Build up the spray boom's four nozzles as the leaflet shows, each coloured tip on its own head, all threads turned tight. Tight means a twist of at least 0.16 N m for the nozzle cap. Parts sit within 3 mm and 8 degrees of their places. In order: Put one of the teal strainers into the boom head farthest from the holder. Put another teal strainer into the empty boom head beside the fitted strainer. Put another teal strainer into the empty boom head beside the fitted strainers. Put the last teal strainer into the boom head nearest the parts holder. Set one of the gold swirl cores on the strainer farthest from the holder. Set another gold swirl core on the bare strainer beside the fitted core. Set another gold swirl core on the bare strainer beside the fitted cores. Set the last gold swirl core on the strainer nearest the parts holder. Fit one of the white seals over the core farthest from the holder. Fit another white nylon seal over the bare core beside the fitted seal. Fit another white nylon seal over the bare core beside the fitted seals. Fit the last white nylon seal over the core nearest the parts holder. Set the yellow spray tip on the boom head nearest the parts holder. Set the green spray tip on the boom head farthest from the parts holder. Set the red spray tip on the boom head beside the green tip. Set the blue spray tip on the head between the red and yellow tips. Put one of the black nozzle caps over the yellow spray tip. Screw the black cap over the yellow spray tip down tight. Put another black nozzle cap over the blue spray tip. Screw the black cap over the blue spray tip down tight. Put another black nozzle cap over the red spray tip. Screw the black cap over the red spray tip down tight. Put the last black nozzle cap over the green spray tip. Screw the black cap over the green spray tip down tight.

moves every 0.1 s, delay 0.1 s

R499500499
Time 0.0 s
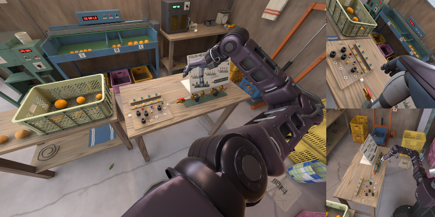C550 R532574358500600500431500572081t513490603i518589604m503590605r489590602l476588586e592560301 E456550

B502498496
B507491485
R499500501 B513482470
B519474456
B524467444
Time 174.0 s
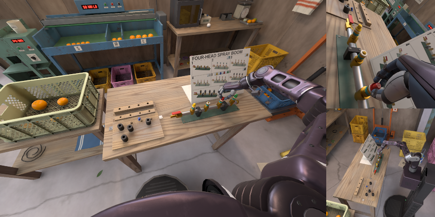C552 R585612361498600498414499552013t512525604i520551605m505552605r492536548l482535543e602553288 E491552

R497485499500499500500i500504500r500498505l501498505
R492480498500497500500r500499503
R484479496500495500500r500498503l500500502
R469484494500491500500r500499503l500500502
R456491493500489500500
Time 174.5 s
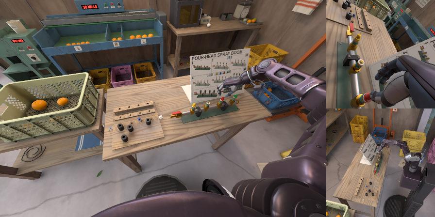C552 R580604360499600498411500546023t513522604i520556605m505557605r492534553l482533548e602550287 E491552

R448497492500487500500
R446501492500487500500
R445502491500487500500e489498514
R445502491500487501500e487496516
R445502491500486501500
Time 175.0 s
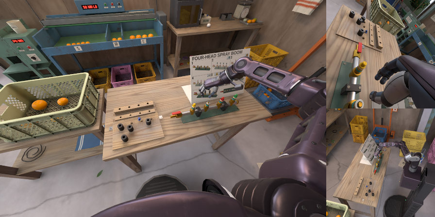C552 R554604356500600498403500525023t513522604i520556605m505557605r492534555l482533550e599550291 E491552

R446503491500486500500
R446504491501487500500
R446506491501487500500
R446509491500487500500e474502524
R447512491500487501500e470502525
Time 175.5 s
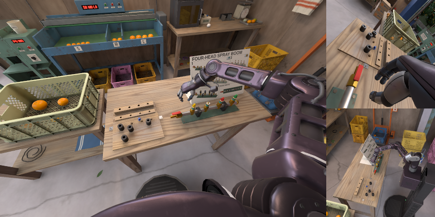C552 R523608351500600499400500498023t513522604i520556605m505557605r492534555l482533550e586550305 E491552

R448513492500487501500
R448514492500487500500
R448514491501487500500
R448514491501487500500
R448514491501487501500e455510518
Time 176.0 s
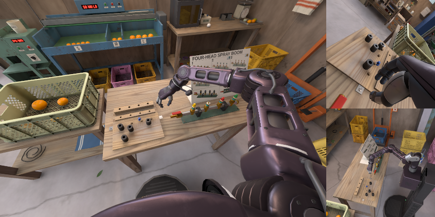C552 R499614347500600499403500476023t513522604i520556605m505557605r492534555l482533550e572553314 E491552

R447514491500487501500
R449515491501487500500
R450515491501487500500
R455514492501488500500
R462514493501490500500e456511501
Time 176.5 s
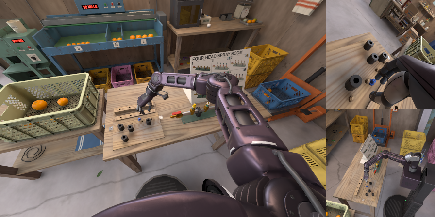C552 R472622343500600499411500454023t513522604i520556605m505557605r492534555l482533550e547561321 E491552

R474513495501493500500
R486511497500496500500
R495506498500498500500
hold
hold
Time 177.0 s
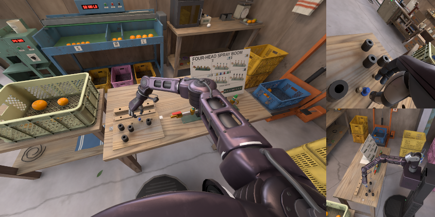C552 R463628341500600500416500445023t513522604i520556605m505557605r492534555l482533550e532565320 E491552

hold
hold
R500500500
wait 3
R500504498
R500509498
